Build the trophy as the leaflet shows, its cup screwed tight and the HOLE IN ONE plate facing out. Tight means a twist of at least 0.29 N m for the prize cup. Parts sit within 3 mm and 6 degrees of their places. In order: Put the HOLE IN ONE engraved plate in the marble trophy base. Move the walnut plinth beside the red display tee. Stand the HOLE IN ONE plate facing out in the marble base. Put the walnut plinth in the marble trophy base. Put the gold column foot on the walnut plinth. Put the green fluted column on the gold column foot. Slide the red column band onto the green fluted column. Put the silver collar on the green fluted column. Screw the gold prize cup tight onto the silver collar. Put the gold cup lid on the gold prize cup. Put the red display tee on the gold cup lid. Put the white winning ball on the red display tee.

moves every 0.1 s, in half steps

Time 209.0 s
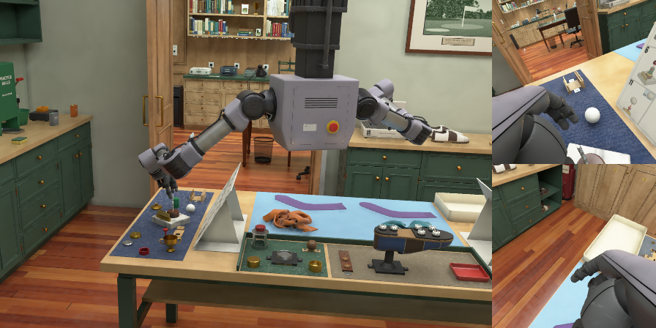C516 R672622863467588534594530514063t515493624i525599626m505544574r489540566l473538559e685609771 L422689792532595497491500400071t515496624i524411626m505410625r489460566l473462559e439629698

L464458451502500508500
L446508428501500513500
L442542419501500515500
L440558420501500517500
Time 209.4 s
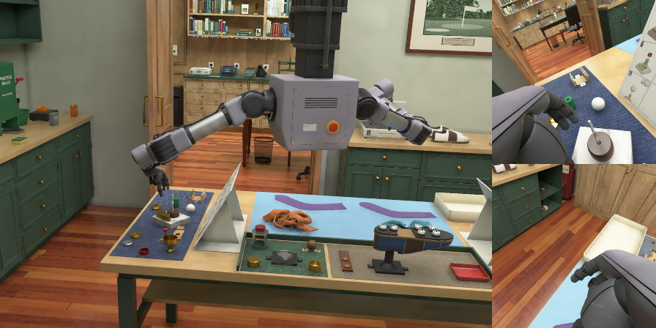C516 R672622863467588534594530514063t515493624i525599626m505544574r489540566l473538559e685609771 L412688779524597498491500400071t515496624i524411626m505410625r489460566l473462559e430613688

L441564422502500519500
L442564423501502522500
L443566421501500522500
L445566424502500519500
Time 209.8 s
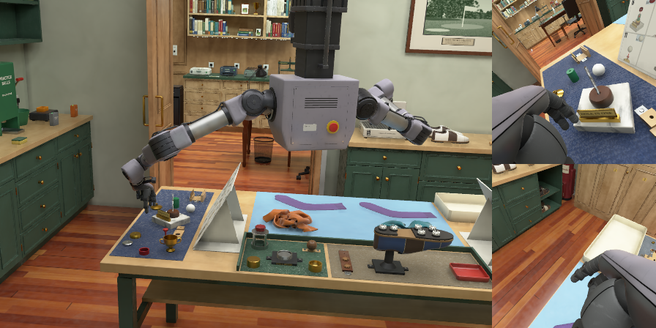C516 R672622863467588534594530514063t515493624i525599626m505544574r489540566l473538559e685609771 L400701763510600499491500400071t515496624i524411626m505410625r489460566l473462559e431611683

L445568424501500517500
L452564436500500513500
L466554456
L480538476500500504500
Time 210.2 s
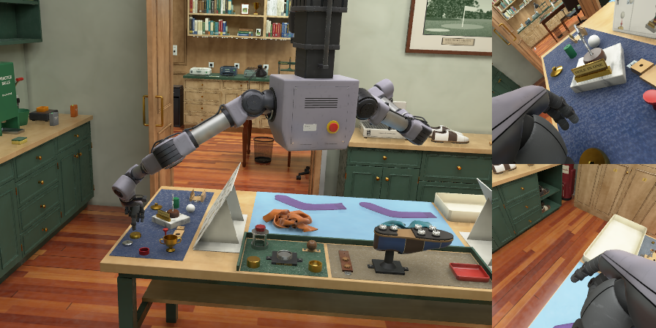C516 R672622863467588534594530514063t515493624i525599626m505544574r489540566l473538559e685609771 L389714749501600500491500400071t515496624i524411626m505410625r489460566l473462559e435619684

L491516491
L498504496
hold
hold
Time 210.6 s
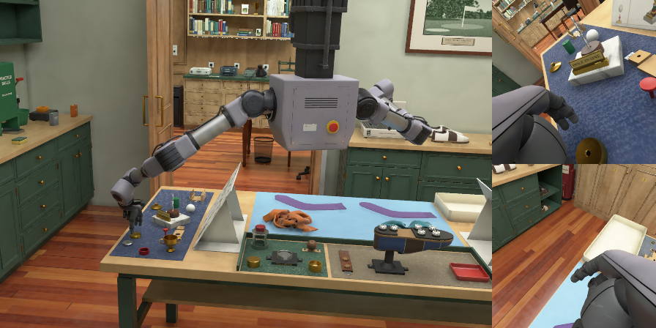C516 R672622863467588534594530514063t515493624i525599626m505544574r489540566l473538559e685609771 L388717748500600500491500400071t515496624i524411626m505410625r489460566l473462559e436621685

L500516500t500497500i500503500m500503500
L497532499i500501500m500502500
L500542500t500491500i500504500m500504499r500500498l500500498
L500536500t500498500i500502500m500502500r500500501l500500501
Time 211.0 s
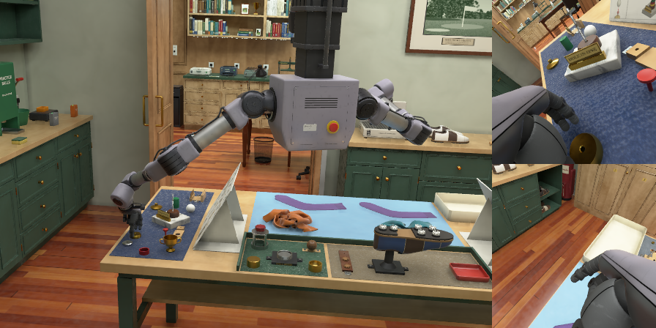C516 R672622863467588534594530514063t515493624i525599626m505544574r489540566l473538559e685609771 L388722748500600500491500400065t515493625i524412626m505413625r489460565l473462559e438626689

L500522500t500495500i500503500m500503500r500499500l500499500
L500508500t500503500i500500499m500500501r500500501l500500501
Li500499500m500499500
Li500499500
Lt499499500i500503500m500501500
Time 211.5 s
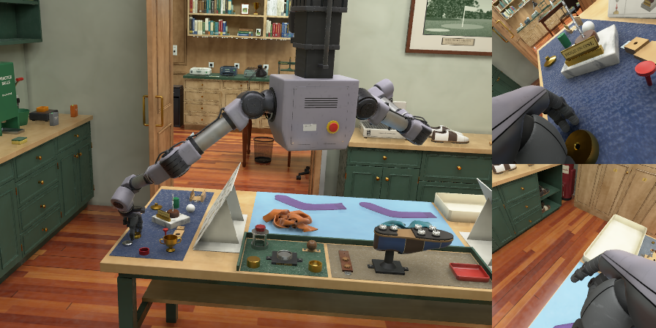C516 R672622863467588534594530514063t515493624i525599626m505544574r489540566l473538559e685609771 L388724748500600500491500400062t516491625i524414625m505414625r489460566l473462559e439628692

Lt499496500i500505500m500505500
Li500505500
Li499505500
Lt499496500i500505500m500505500
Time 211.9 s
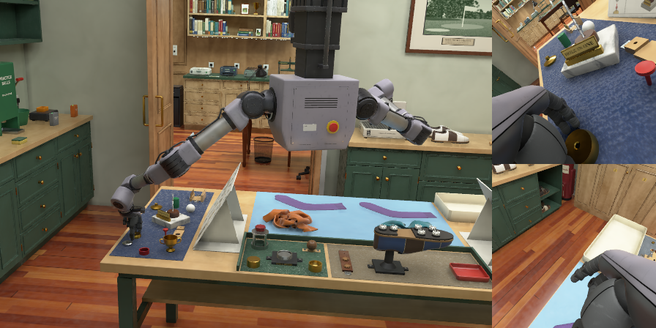C516 R672622863467588534594530514063t515493624i525599626m505544574r489540566l473538559e685609771 L388724748500600500491500400056t516490625i524419625m505418625r489460566l473462559e439628691

L502504499t499496500i500505500m500505500
Lt500495500i500505500m500505500
Li500505500m500505500
Lt500495500i500505500m500505500
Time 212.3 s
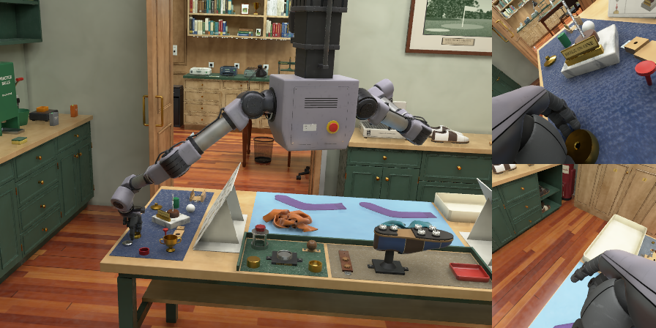C516 R672622863467588534594530514063t515493624i525599626m505544574r489540566l473538559e685609771 L388724748500600500491500400050t515489625i523423625m505424625r489460566l473462559e439628691

Lt500495500i500505500m500505500
Lt500495500i500505500m500505500
Lt500495500i500505500m500505500
Lt500494500i500505500m500505500
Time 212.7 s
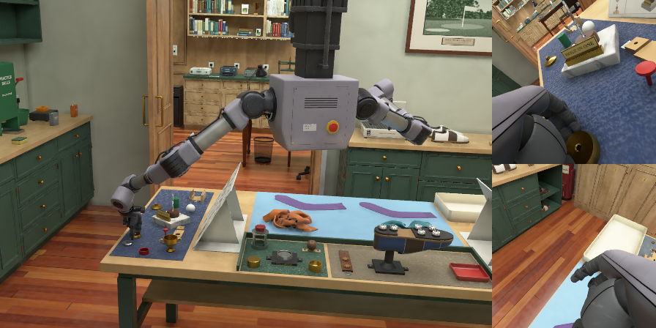C516 R672622863467588534594530514063t515493624i525599626m505544574r489540566l473538559e685609771 L388724748500600500491500400043t515487625i523427626m505430626r489460566l473462559e439628692

Lt500499500i499506500m500499500
Li499506500
Lt500492499i500504499m500504499
Lt501484498i500506498m500508498r500500497l500500498
Lt501479496i499509497m500510497
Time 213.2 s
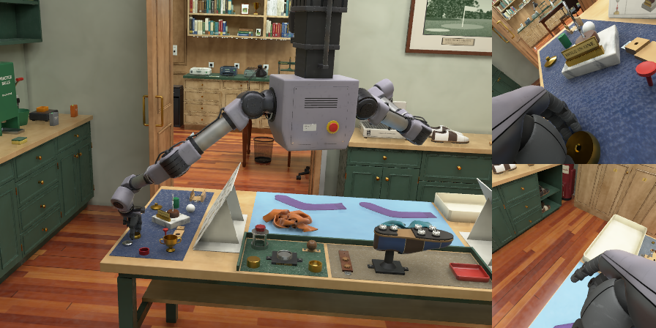C516 R672622863467588534594530514063t515493624i525599626m505544574r489540566l473538559e685609771 L388724748500600501491501400042t515486624i523428626m505431625r489460565l473462559e439628692

Lt501480497r500500497l500500497
L502498499i499510498r500500497
L502488499l500500498
L504468503t502481497m500509497r500500497l500500498
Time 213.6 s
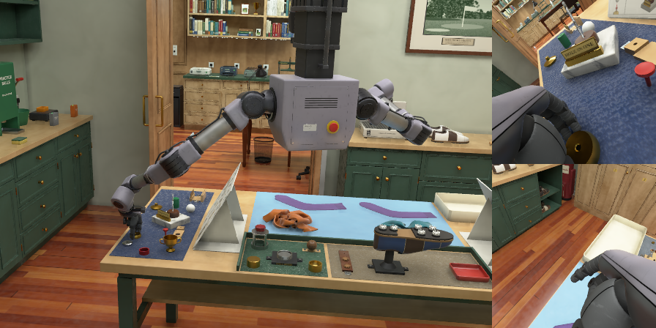C516 R672622863467588534594530514063t515493624i525599626m505544574r489540566l473538559e685609771 L388724748500600500491500400040t514485624i523429625m505431625r489460561l473462556e439627690

L504446509
L519426526r500499497l500500498
L535414546
L550416563r500499498l500499498
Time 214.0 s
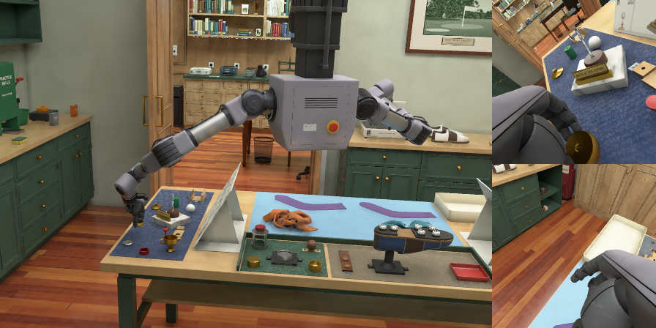C516 R672622863467588534594530514063t515493624i525599626m505544574r489540566l473538559e685609771 L392709753499600500491500400040t515485624i523429625m505431625r488459558l473462554e433614682

L556428571
L563436577r500499498l500499498
L567440581
L566446584
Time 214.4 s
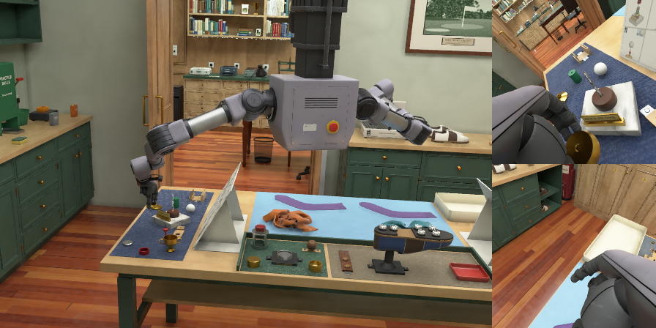C516 R672622863467588534594530514063t515493624i525599626m505544574r489540566l473538559e685609771 L405695769499600500490500400040t515485624i523429625m505431625r488458556l473461552e429605681

L566452584r500499500l500499499
L568456587
L563466583
L551490567
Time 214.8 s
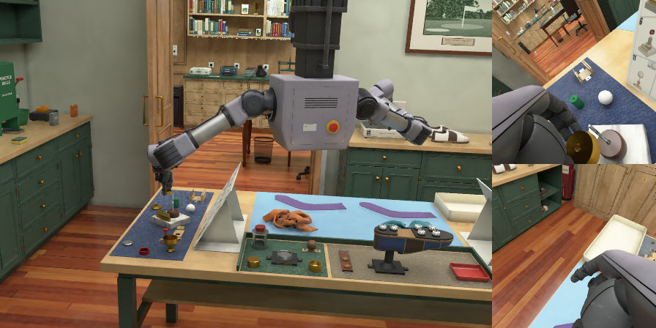C516 R672622863467588534594530514063t515493624i525599626m505544574r489540566l473538559e685609771 L418686786500600500491500400040t515485624i523429625m505431625r488457556l472460551e436622686

L534512544
L517514521
L505506506
hold
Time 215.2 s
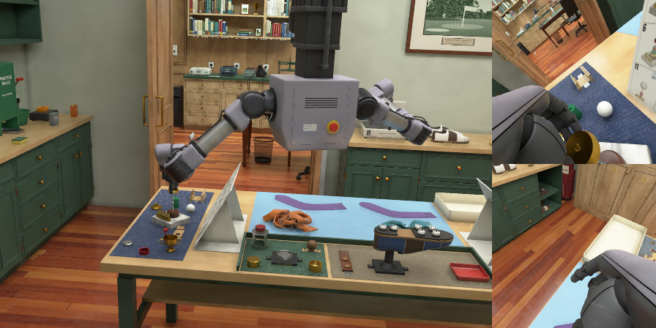C516 R672622863467588534594530514063t515493624i525599626m505544574r489540566l473538559e685609771 L423688792500600500491500400040t515485624i523429625m505431625r488457556l472460551e443632691

hold
hold
hold
L498502501501500502500
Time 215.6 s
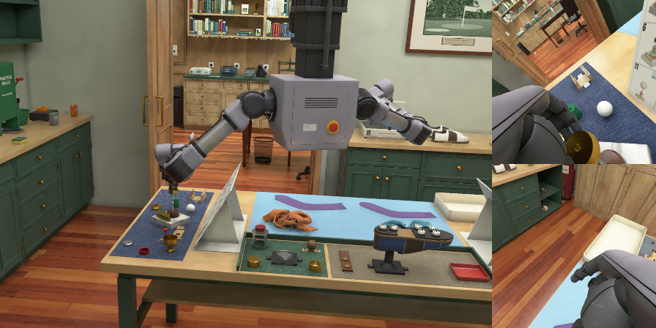C516 R672622863467588534594530514063t515493624i525599626m505544574r489540566l473538559e685609771 L423688792500600500491500400040t515485624i523429625m505431625r488457556l472460551e443632691

L497506504
L497514504501500502500
L499520503
L500532500
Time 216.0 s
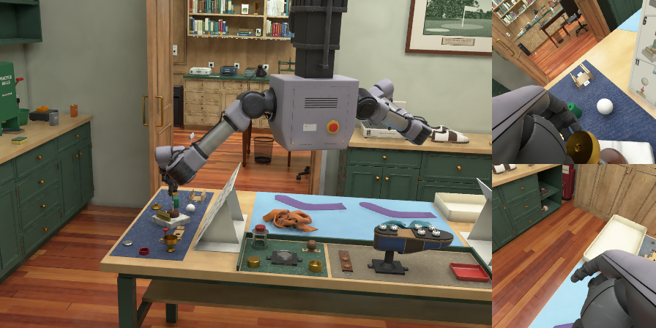C516 R672622863467588534594530514063t515493624i525599626m505544574r489540566l473538559e685609771 L422691793499600501491501400040t515485624i523429625m505431625r488457556l472460551e445635692

L502544499
L500556500
L500562500
L500564500t503481497l500499500
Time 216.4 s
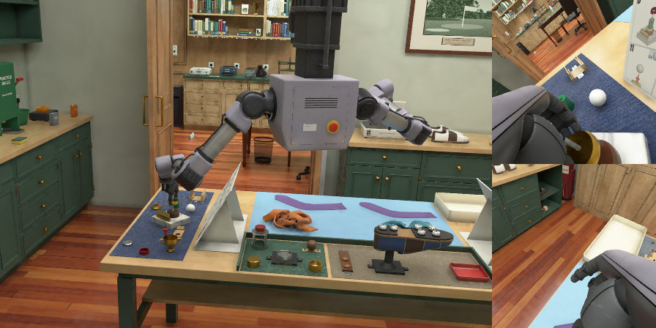C516 R672622863467588534594530514063t515493624i525599626m505544574r489540566l473538559e685609771 L422703793499600501491501400040t515485624i523429625m505431625r488457556l472460551e451641695

L503558501
L500542500
L500524500
L500510500
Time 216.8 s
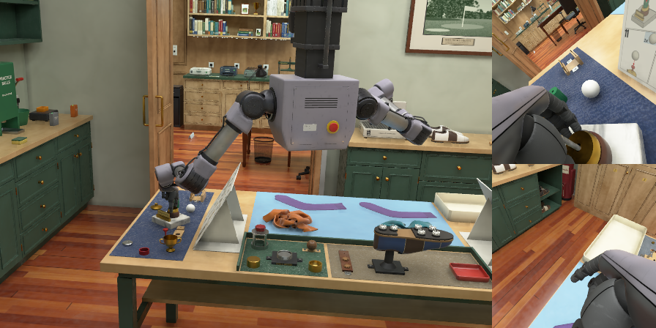C516 R672622863467588534594530514063t515493624i525599626m505544574r489540566l473538559e685609771 L422711793499600501491501400040t515485624i523429625m505431625r488457556l472459551e455645698

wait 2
Lt501490499i500505499m500505499
Lt499500500i500501500m500501500
Lt500501500i500499500m500499500
hold
Lt501500500i500499500m500499500
Lt500501500i500499500m500499500
Lt500504500i501494500m500494500
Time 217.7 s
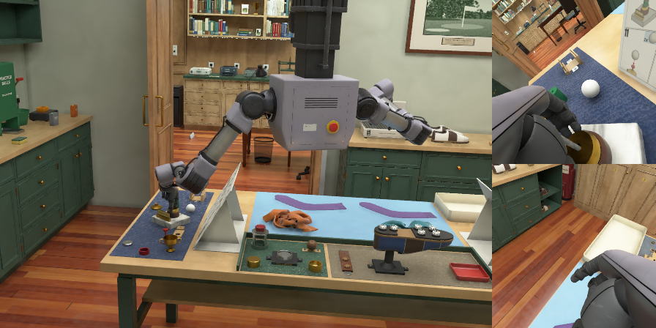C516 R672622863467588534594530514063t515493624i525599626m505544574r489540566l473538559e685609771 L422711793498600501491501400045t516488624i523427625m505429625r488457556l472459551e456645699

Lt500508500i501490500m500487500r500502504l500502504
Lt500506500i501490500m500487500r500503506l500501504
Lt500502500m500492500r500503507l500501504
Lt500498500r500501506l500501505
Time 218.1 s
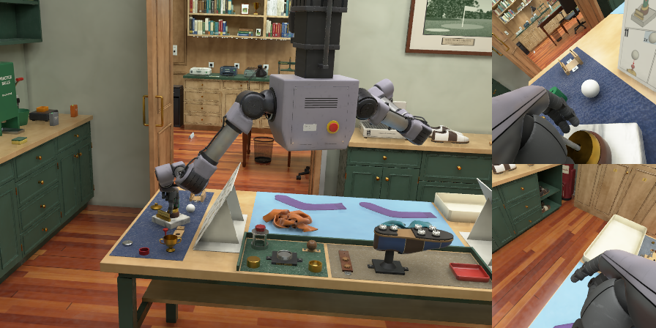C516 R672622863467588534594530514063t515493624i525599626m505544574r489540566l473538559e685609771 L422711793498600501491501400063t515494624i524416625m505416625r489460563l473461555e456645699

Lt500497500
Ll500501504
L500498500r500500501
L500496500
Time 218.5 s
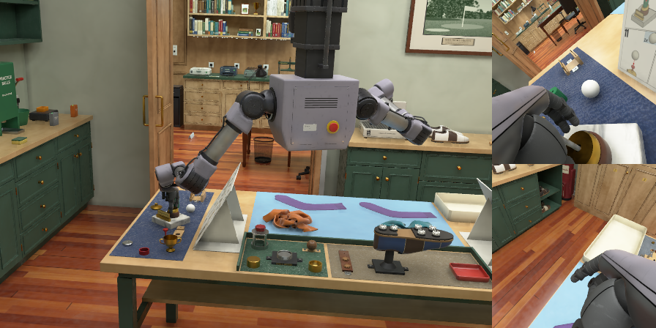C516 R672622863467588534594530514063t515493624i525599626m505544574r489540566l473538559e685609771 L422711793499600501491501400060t516491624i524416625m505416625r489460565l473462560e455645698

L500494500
L500480500
L500456500
L497424499
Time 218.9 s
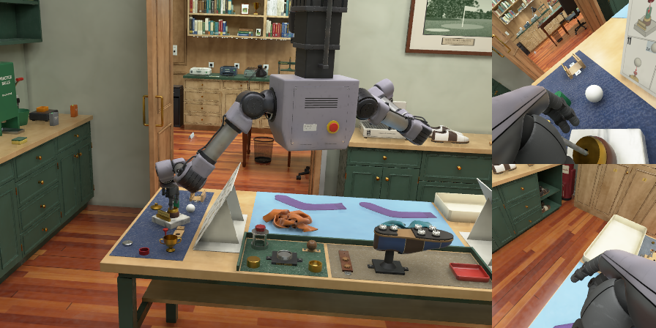C516 R672622863467588534594530514063t515493624i525599626m505544574r489540566l473538559e685609771 L423704793498600501491501400060t516491625i524416625m505416625r489460566l473462560e453643697

L497398499
L499394516500498500500
L500416547499496498500
L498460576501490497500
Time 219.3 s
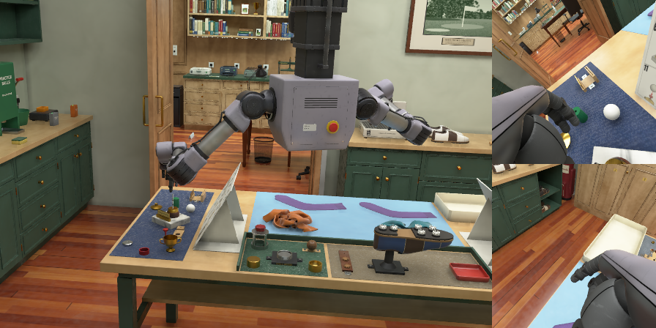C516 R672622863467588534594530514063t515493624i525599626m505544574r489540566l473538559e685609771 L422685799498600501493501400060t516491625i524416625m505416625r489460566l473462560e445636695

L495514597501484497500
L496552604499480498500
L496564610497480499500
L496564608498480501500
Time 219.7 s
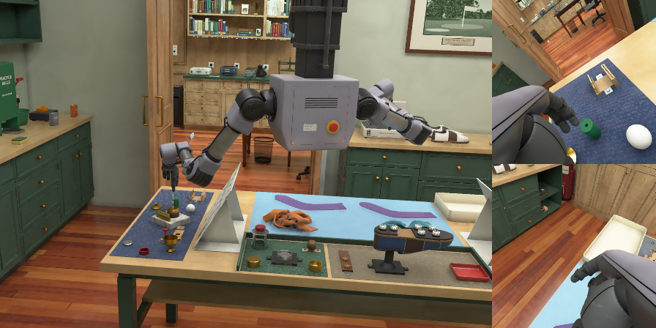C516 R672622863467588534594530514063t515493624i525599626m505544574r489540566l473538559e685609771 L421695821501600500507500400060t515491625i524416625m505416625r489460566l473462560e459647723

L497568605501480502500
L501566590501484502500
L500558566
L497540537499496503500
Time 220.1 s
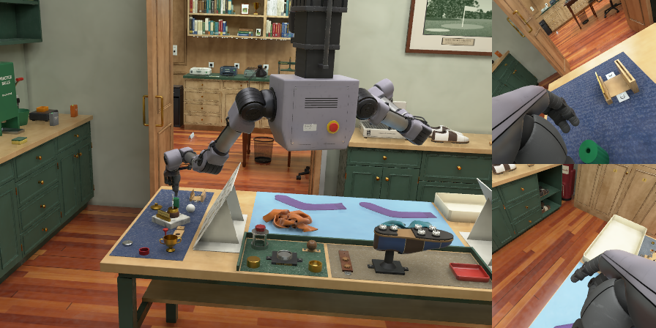C516 R672622863467588534594530514063t515493624i525599626m505544574r489540566l473538559e685609771 L420707837501600500516500401060t515491625i524416625m505416625r489460566l473462560e467642748

L498522514
L501508502
hold
L500502500501500502500
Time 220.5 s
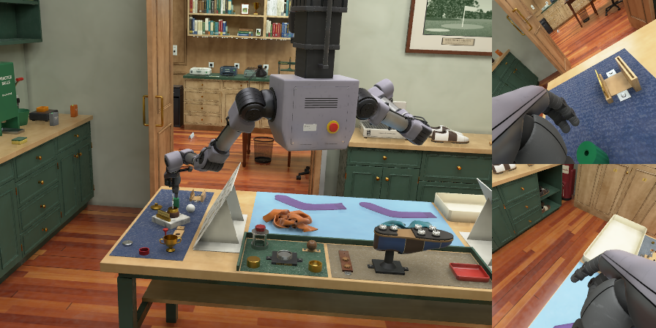C516 R672622863467588534594530514063t515493624i525599626m505544574r489540566l473538559e685609771 L420709838501600500517500401060t515491625i524416625m505416625r489460566l473462560e468641751

hold
hold
L499518498t500497500i500503500m500504500
L497534499t500495500i500505500m500505500
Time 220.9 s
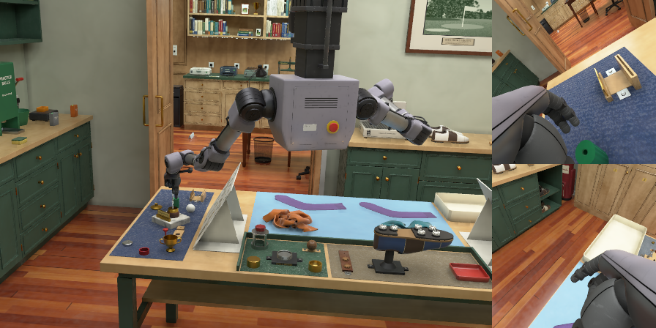C516 R672622863467588534594530514063t515493624i525599626m505544574r489540566l473538559e685609771 L420711838500600500517500401058t516490625i524417625m505418625r489460566l473462560e469640752

L500540500m500505500
L498534501t499496500i500505500m500505500
L500522500t499496500i500505500m500505500
Lt500496500i500505500m500505500
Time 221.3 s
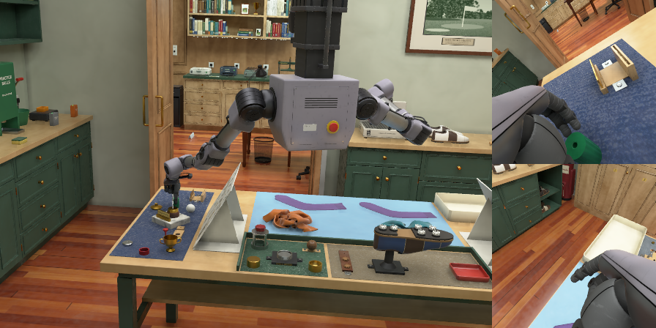C516 R672622863467588534594530514063t515493624i525599626m505544574r489540566l473538559e685609771 L420717838500600500517500401046t515485625i523423625m505424625r489460566l473462560e468637756

Lt500496500i500505500m500505500
Lt500496500i500505500m500505500
Lt500496500i500505500m500505500
Lt500495500i500505500m500505500
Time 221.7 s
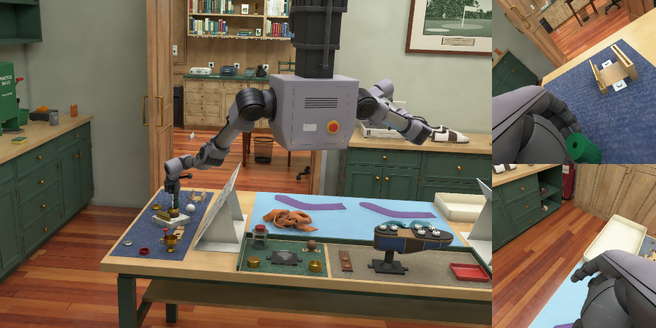C516 R672622863467588534594530514063t515493624i525599626m505544574r489540566l473538559e685609771 L420717838500600500517500401035t515480625i523430625m505430625r489460566l473462560e468637756

Lt500495500i500505500m500505500
Lt500495500i500505500m500505500
Lt500495500i500505500m500505500
Lt500499500i500501500m500505500
Lt500495499i500502499m500502499
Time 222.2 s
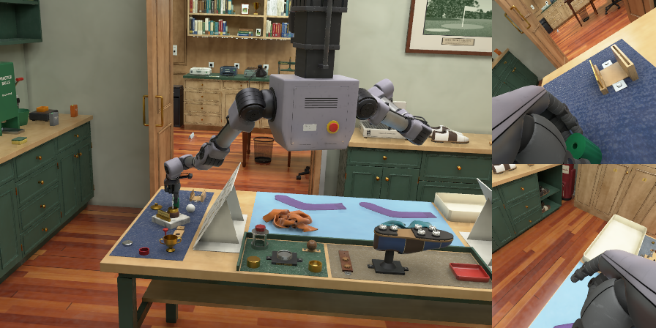C516 R672622863467588534594530514063t515493624i525599626m505544574r489540566l473538559e685609771 L420717838500600500517500401027t515477625i522434626m505436626r489460566l473462560e469637756

Lt501488497i500505498m500504497r500499498l500500498
Lt502481495i499508498m500506497r500500497
Lm500508497l500500497
Li499509498r500500497
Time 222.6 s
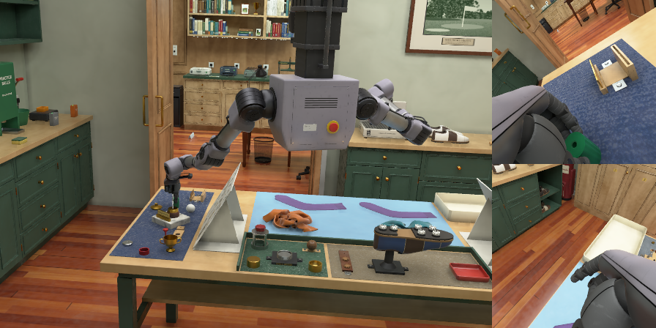C516 R672622863467588534594530514063t515493624i525599626m505544574r489540566l473538559e685609771 L420717838500600500517500401025t515474624i522434625m505435625r489460563l473462557e469637756

Lm500509497r500500497l500500498
L500494500l500500498
L500486500r500500497l500500498
L500464496500504500500
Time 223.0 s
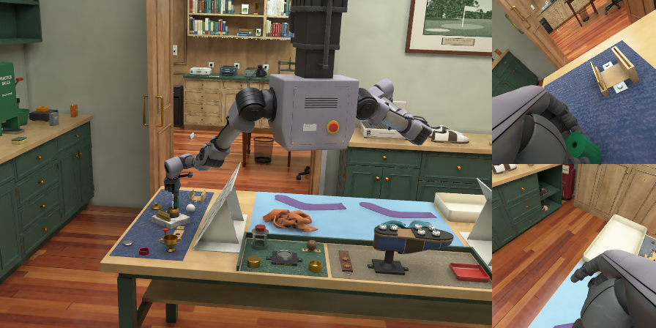C516 R672622863467588534594530514063t515493624i525599626m505544574r489540566l473538559e685609771 L420715838500600500516500401024t515475624i522434625m505436625r489460559l473462555e469638755

L500442487500510500500r500499497l500499498
L498418463500528500500
L501408440500548500500
L503408421500564500500r500499499l500499498
